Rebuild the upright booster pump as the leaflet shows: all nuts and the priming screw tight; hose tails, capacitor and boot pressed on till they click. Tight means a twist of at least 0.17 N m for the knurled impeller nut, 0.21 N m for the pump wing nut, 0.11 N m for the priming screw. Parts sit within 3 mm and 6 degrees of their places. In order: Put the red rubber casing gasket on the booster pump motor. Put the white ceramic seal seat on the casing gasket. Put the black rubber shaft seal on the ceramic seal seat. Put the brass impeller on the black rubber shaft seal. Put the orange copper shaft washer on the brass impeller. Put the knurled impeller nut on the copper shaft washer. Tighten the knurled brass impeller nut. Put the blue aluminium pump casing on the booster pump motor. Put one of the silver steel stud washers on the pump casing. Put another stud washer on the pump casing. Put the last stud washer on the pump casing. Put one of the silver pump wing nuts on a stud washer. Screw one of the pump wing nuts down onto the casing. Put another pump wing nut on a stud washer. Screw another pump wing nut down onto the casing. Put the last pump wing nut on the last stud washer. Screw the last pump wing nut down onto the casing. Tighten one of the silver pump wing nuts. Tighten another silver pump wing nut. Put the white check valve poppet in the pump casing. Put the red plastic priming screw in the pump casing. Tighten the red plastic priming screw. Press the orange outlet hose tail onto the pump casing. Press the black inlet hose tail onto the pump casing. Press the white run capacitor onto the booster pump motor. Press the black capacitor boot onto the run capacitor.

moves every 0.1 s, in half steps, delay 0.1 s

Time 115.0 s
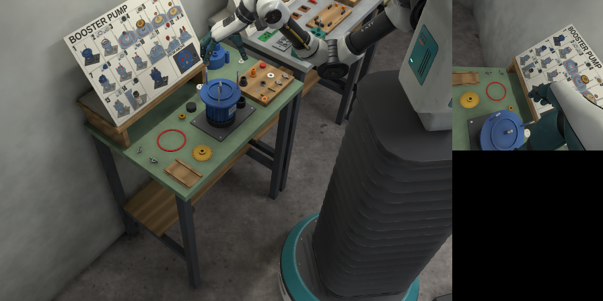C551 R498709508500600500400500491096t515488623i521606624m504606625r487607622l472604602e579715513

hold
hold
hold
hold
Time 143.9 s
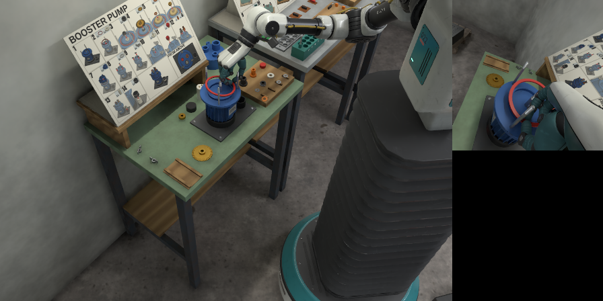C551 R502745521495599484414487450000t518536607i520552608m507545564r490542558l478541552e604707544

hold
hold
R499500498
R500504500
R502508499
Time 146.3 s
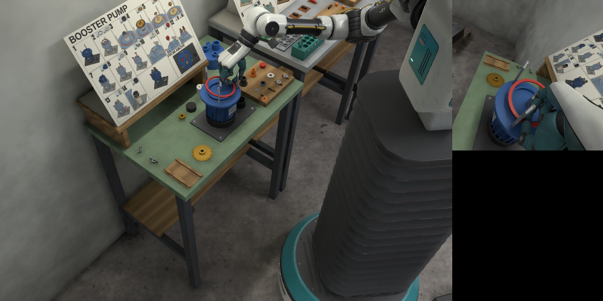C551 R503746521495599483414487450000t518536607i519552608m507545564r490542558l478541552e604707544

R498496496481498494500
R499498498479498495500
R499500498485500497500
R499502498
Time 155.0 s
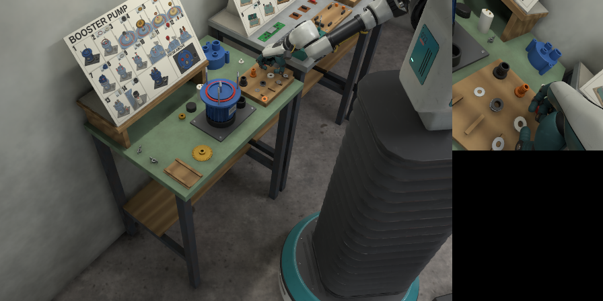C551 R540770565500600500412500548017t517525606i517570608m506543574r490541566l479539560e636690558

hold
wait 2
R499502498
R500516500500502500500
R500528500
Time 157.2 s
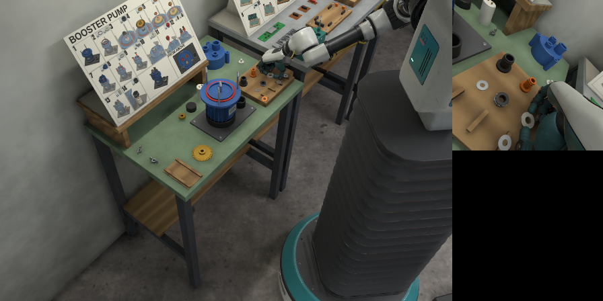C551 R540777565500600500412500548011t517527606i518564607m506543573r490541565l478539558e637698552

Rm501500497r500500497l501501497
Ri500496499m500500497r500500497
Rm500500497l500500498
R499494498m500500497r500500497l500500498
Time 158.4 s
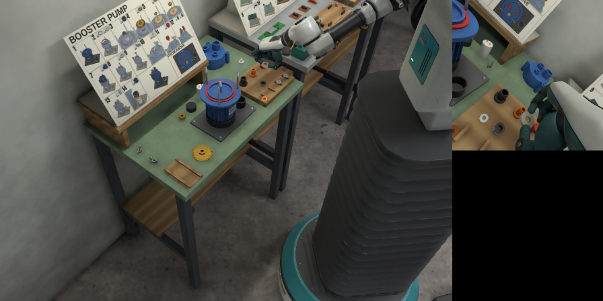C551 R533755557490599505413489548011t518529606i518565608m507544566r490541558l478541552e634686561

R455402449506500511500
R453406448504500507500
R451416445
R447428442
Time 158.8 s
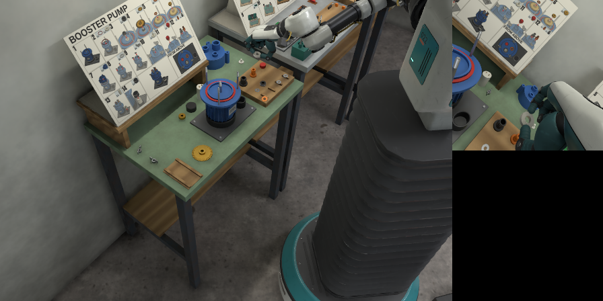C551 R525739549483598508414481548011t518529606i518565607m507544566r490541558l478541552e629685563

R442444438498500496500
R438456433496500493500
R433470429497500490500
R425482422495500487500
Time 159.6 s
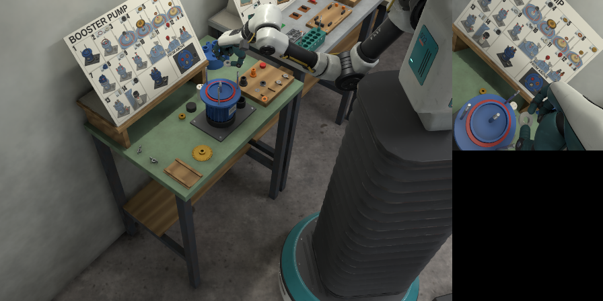C551 R498726521496600502413495548010t518529607i518563607m507544565r490542557l478541552e592722508

R473556469496500493500
R491550487
R500532496
hold
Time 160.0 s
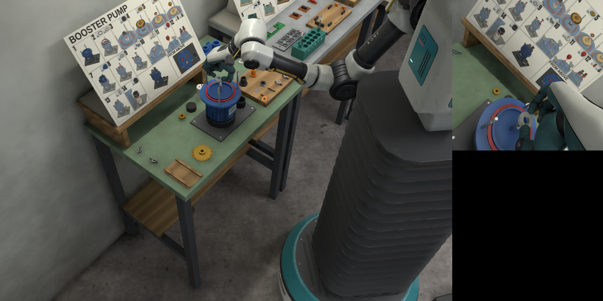C551 R493736515501600500412500548010t518529607i518563607m507544565r490542557l478541552e586721498

hold
hold
hold
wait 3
R503496501
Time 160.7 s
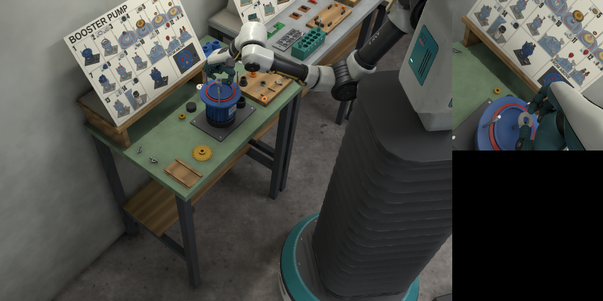C551 R493738515500600500413500548010t518529607i518564607m507544565r490542557l478541552e587722497

hold
hold
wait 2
R504500500500500496500
R508502503498500492500
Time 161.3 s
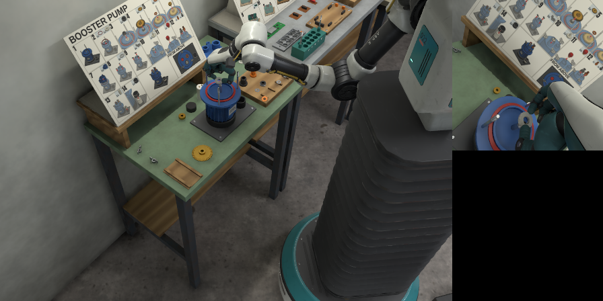C551 R493737515500600500413500548010t518529607i518564607m507544565r490542557l478541552e588722498

R506504503500500491500
R504506500499500494500
R502508499
R501510497
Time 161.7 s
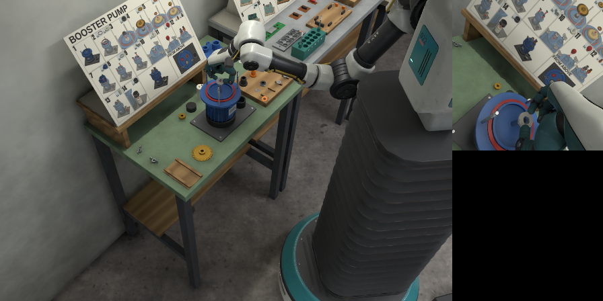C551 R494739516505600500413505548010t518529607i518564607m507544565r490542557l478541552e586721499

R502510499
R502510499
R502510499
R502510499
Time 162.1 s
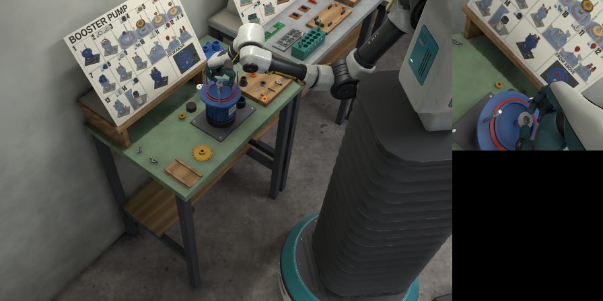C551 R494741516505600499413505548010t518529607i518564607m507544565r490542557l478541552e587722499

R503510496
R503512496
R501512497
R502510499
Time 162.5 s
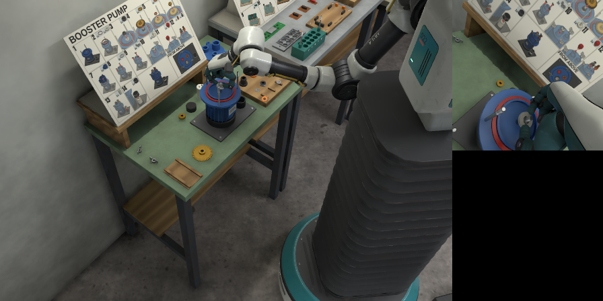C551 R494744516505600499413505548010t518529607i518563607m507544565r490542557l478541552e588722498

R502508499t499503498i501496499
R502508499
R501508497
R501510497
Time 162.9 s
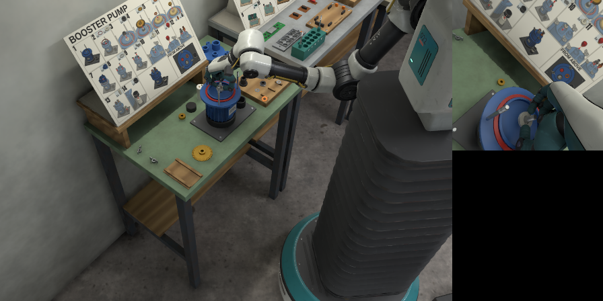C551 R494746516505600499413505548010t518529607i518564608m507544565r490542557l478541552e589722498

R501510497
R502510499
R502510499
R502510499
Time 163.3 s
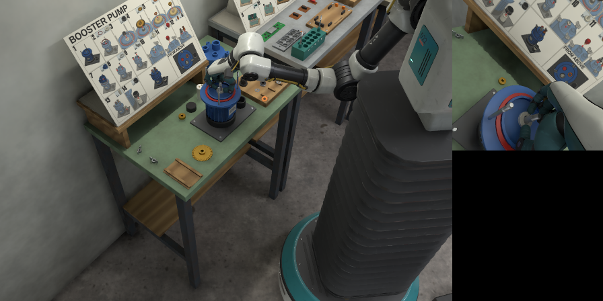C551 R494749516505600499413505548010t517529607i518564608m507544565r490542557l478541552e590723498

R502496499500500500500
hold
hold
hold
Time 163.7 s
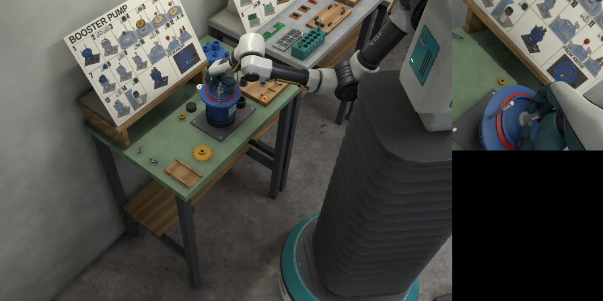C551 R495749516504600499413504549010t517529607i518564608m507544565r490542557l478541552e590723498

hold
hold
Ri500497499
Rt500501500i500499500
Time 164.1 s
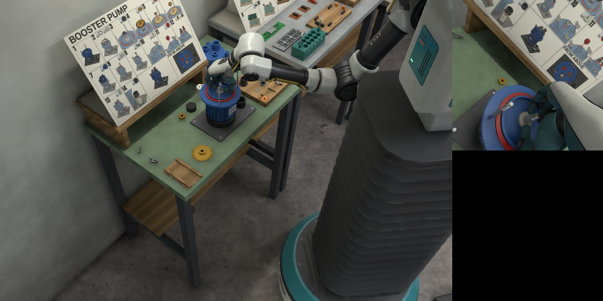C551 R494749516505600499413504548010t517529607i518564608m507544565r490542557l478541552e590723498

Rt500499500i500501500
Rt500496501i500503500
Rt500494500i500506500
R501498497t500494500i499510500m500499504r500499504l500499503
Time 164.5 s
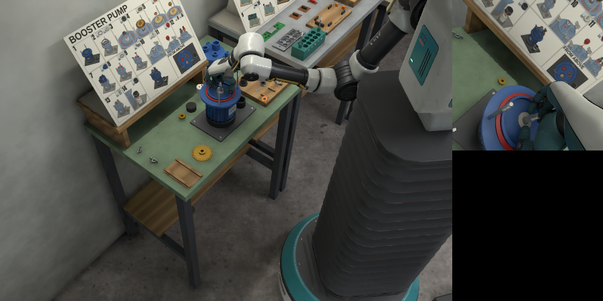C551 R494749516505600499413504548013t517527607i518565608m507544565r490542557l478541552e590723498

Ri498509500m500500506
Ri498507499m500499507
R502494499t499500499m500500505r500500502l500500502
R502478499m500500503r500500502
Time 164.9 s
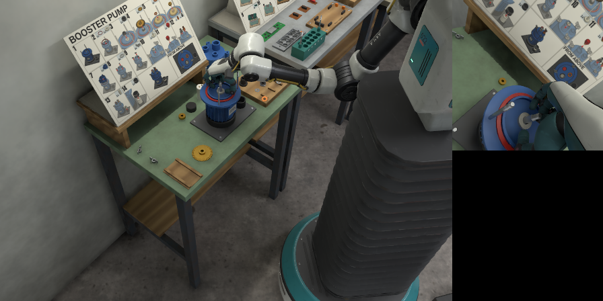C551 R494749516505600499413504548022t517522607i517574607m507543571r490541561l478540555e590723498

R500456500i499502501m500500502l500500502
R500426500i499500501r500500502
R509410500500502500500l500500502
R540418508500510500500i499498500r500500502
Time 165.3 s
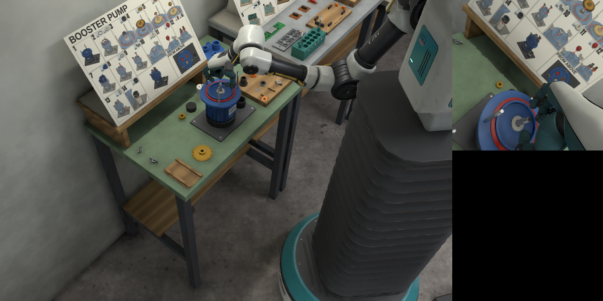C551 R494740516505600499413504548022t516522606i516575608m507543574r490541563l478540557e588722499

R575442517500520500500i500498500
R602472523500530500500i500497500r500499501
R611492527501536502500r500499501l501499501
R610514537503540501500i500499500
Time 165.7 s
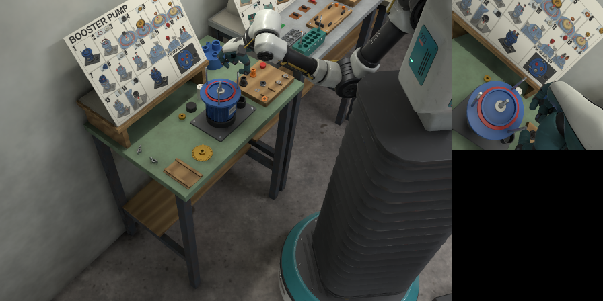C551 R508730519504600499420504560021t516522606i516573608m507543574r490541565l478540559e592723502

R602530548503542501500
R583550558502544499500
R562566567500544500500
R539580570503544501500
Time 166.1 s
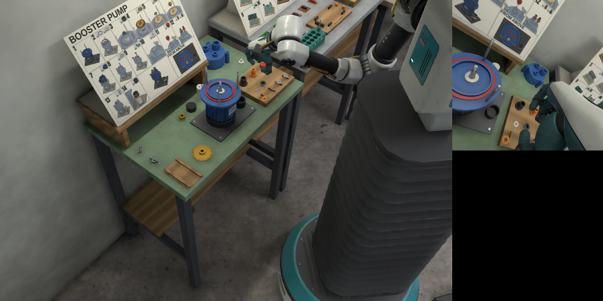C551 R526737529502600499440502580020t516522606i517572608m507543574r490540566l479539559e609725510

R525586573503542501500
R515588571503540501500
R512586570501538502500
R511582564501534502500
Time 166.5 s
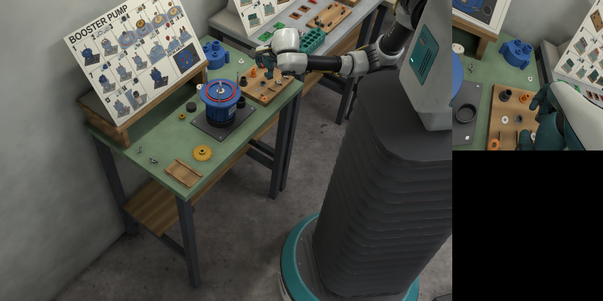C551 R530752542502600499461501592020t516522606i517572608m507543574r490540566l479539559e618722521

R510572553503526501500
R506556533503518501500
R504542516
R502522504501504502500
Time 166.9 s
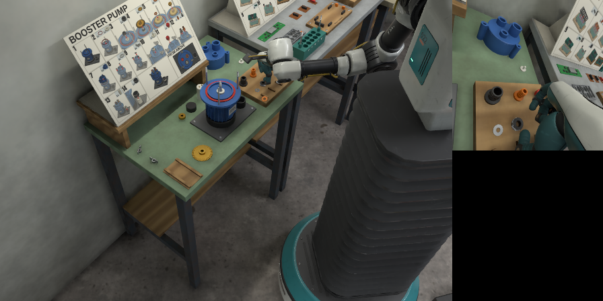C551 R532767553501600500479500598020t516522606i517572608m507543574r490540566l479539559e618721524

hold
hold
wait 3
R498498496
R495498496
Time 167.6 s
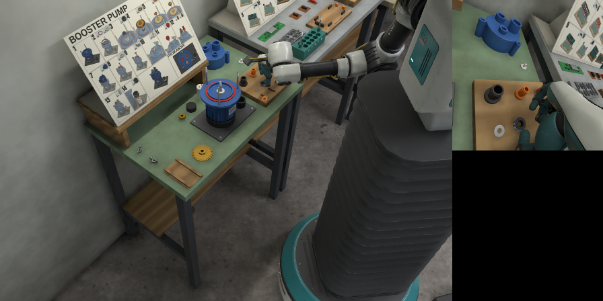C551 R533769553500600500480500598020t516522606i517572608m507543574r490540566l479539559e619721523

hold
hold
hold
R504514500500502500500
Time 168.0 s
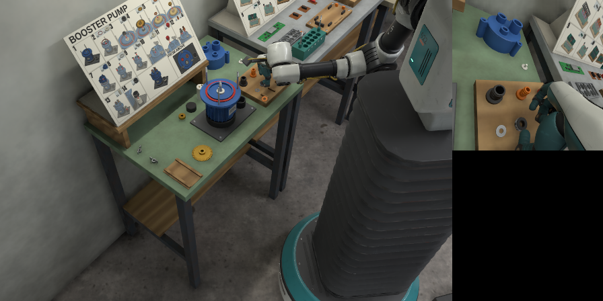C551 R532770553500600500480500598020t516522606i517572608m507543574r490540566l479539559e618722523

R506528499
R506532499
R504522498
R501512497
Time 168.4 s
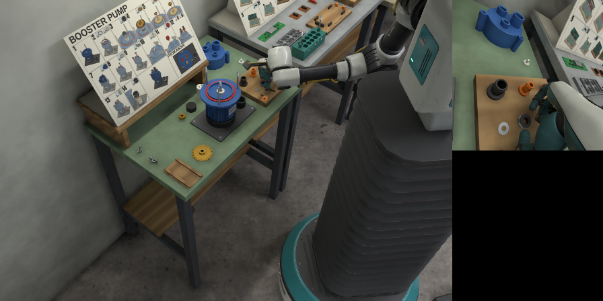C551 R533774553500600500481500598020t516522606i517572608m507543574r490540566l479539559e618722521

R501504497
hold
hold
Rt501504501i501495500
hold
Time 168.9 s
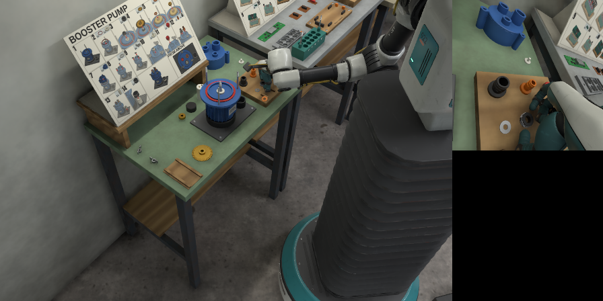C551 R533776553500600500481500598020t516522606i517572608m507543574r490540566l479539559e619722521

Rt501504500i501495500
Ri500495500
Rt500502500i500495500
Rt500502500i500495500
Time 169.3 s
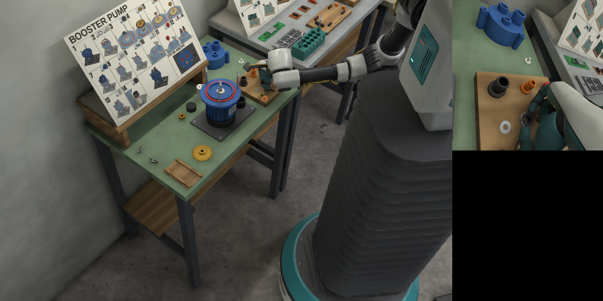C551 R533776553500600500481500598012t517527606i517565608m507543574r490540566l479539559e619722521

Rt500503500i500495500
Rt501503500i501495500
Rt500500499i500498499
Rt500502498i501497497m500500498r500500498l500500498
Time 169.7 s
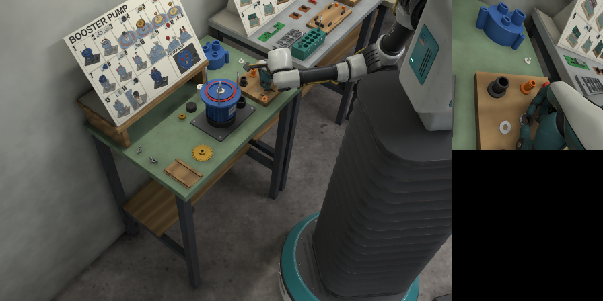C551 R533776553500600500481500598008t517529607i518561609m507543574r490540566l479539559e619722521

Rt500503498m500500497r500500497
Rt501504499i501496499m500500497l501500497
Rt500503499m500500497r500500497
R499494498i500495498m500500497r500500497l501501498
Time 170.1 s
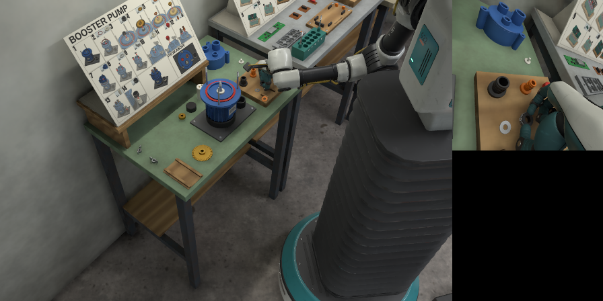C551 R533776553500600500481500598007t518530606i518561608m507543571r490540563l479539557e619722521

R496480497m500500497l500500498
R492460497500496500500m500500497r500500497l500500498
R475436495500490500500
R456420494500482500500i501495498m500501497r499501498l500501498
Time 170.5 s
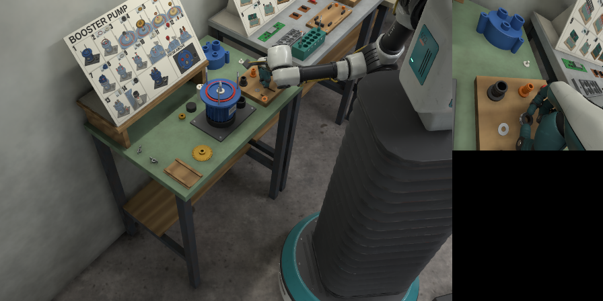C551 R532771553500600500479500598007t518530607i518561608m507543567r491540560l479539554e618722522

R438406490500476500500
R431398489500472500500
R426394487500468500500r500501499l500501499
R426394484500466500500
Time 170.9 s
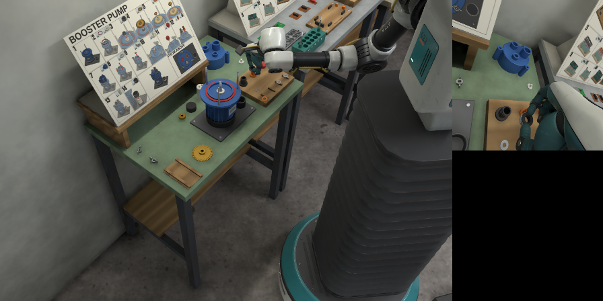C551 R523757552500600500467500594007t518530606i518561608m507544565r490541558l479540553e611720525

R425398474500464500500
R427406459501464502500
R431424432501464502500
R439442410501466502500
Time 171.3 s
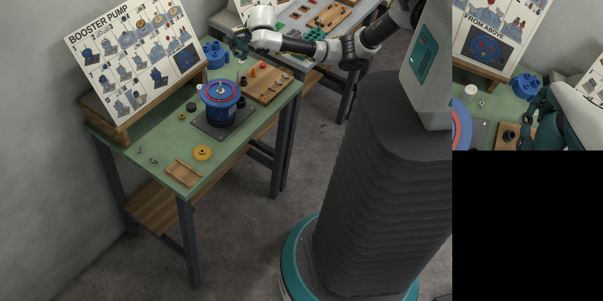C551 R506736546500600500443500582007t518530606i518561608m507544565r490542557l478541552e597718525

R450466391500468500500
R459484384500470500500
R469504390500474500500
R476514407500478500500
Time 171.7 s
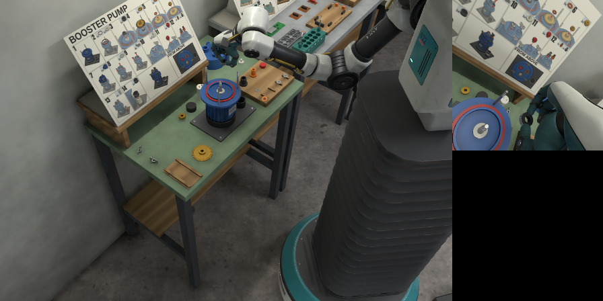C551 R497730526500600500427500569007t518530606i518561608m507544565r490542557l478541552e586720507

R485528440
R494532471
R501524493
R502510499499500503500
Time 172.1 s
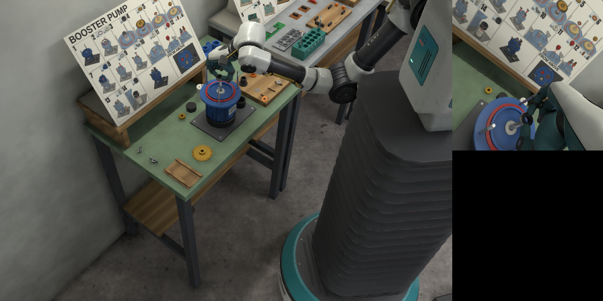C551 R494736516500600500422500563007t518530606i518561608m507544565r490542557l478541552e585721494

hold
hold
hold
hold
hold
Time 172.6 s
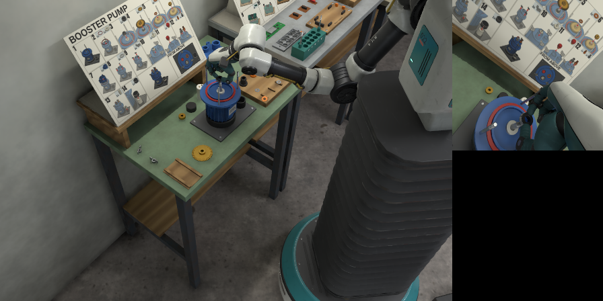C551 R494737516499600500422500563007t518530606i518561608m507544565r490542557l478541552e586721494

R504496498
hold
R504496498
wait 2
R504498498
R504502500
R506506499
R504510498
R503510496
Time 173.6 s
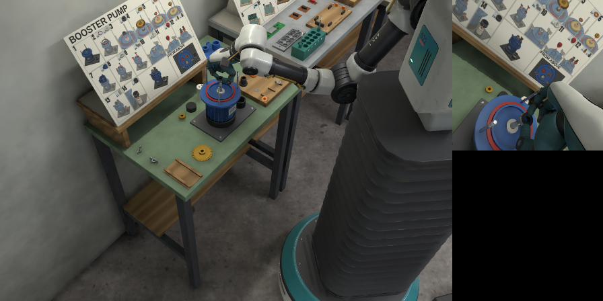C551 R495737516499600500422500563007t518530606i518561608m507544565r490542557l478541552e587722495

R501510497
R502510499
R502510499
R504510498
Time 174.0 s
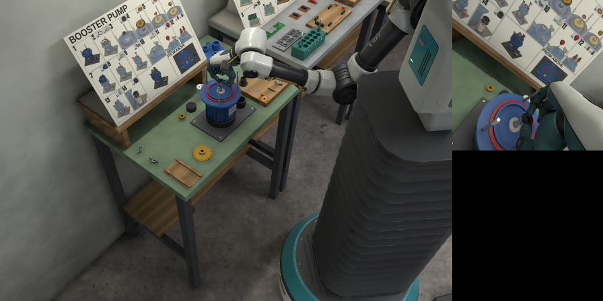C551 R495740516499600500422500563007t518530606i518561608m507544565r490542557l478541552e588722494

R504510498
R503510496
R501510497
R501510497
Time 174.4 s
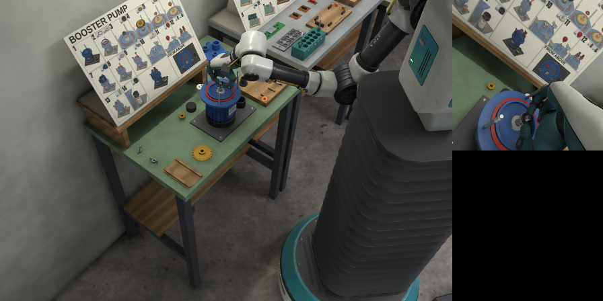C551 R495743516499600500422500563007t518530606i518561608m507544565r490542557l478541552e589723494

R502510499
R502510499
R502510499
R502510499
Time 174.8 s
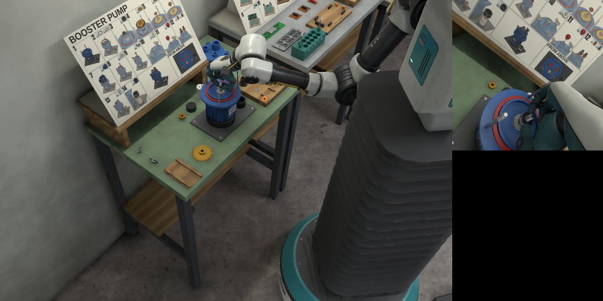C551 R495745516499600500422500563007t518531606i518561608m507544565r490542557l478541552e590723494

R502510499
R502510499
R502506499
hold
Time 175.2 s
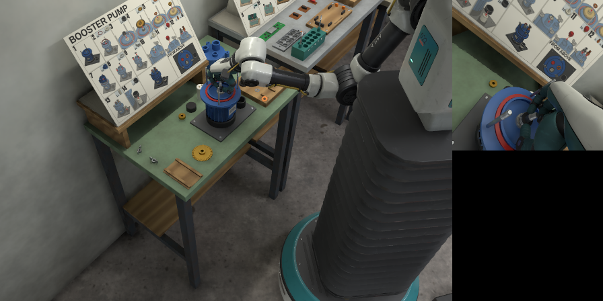C551 R495748516499600500422500563007t518531606i518561608m507544565r490542557l478541552e591723494

R504500498
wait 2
Rt499501499i500496498r500501500
Rt500501500i500499500r500501500
Rt500499500i500501500r500499500
Rt500496500i500503500r500499500
